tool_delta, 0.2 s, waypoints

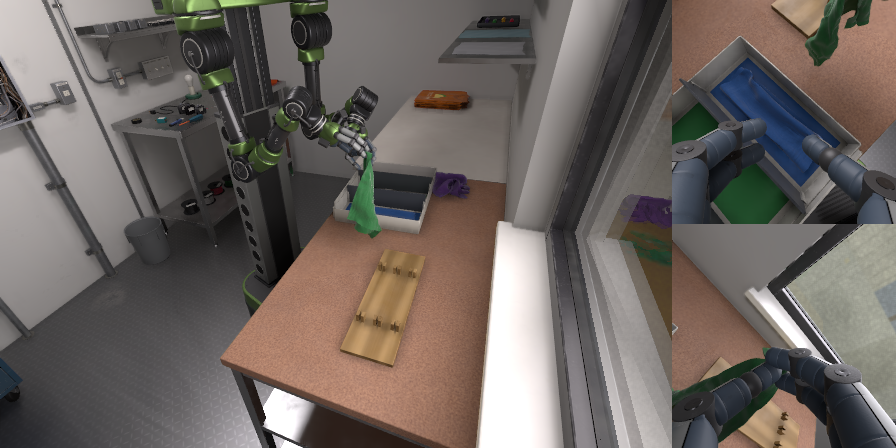R 56 414 970, 83 36 -42, 3 -79 -61, 0, tips 0 -11 141, 12 -6 143, -12 -2 145. L 67 559 1191, 23 87 -44, -94 8 -32, 30, tips 0 24 146, 12 -23 147, -12 -23 146. Base. Camera 768, -4 57 82, 100 6 0

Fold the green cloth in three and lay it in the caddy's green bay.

R499499498500503496501t500523487i500484490m500479486 L500500500t500500500i500500500m500500500 B500500500
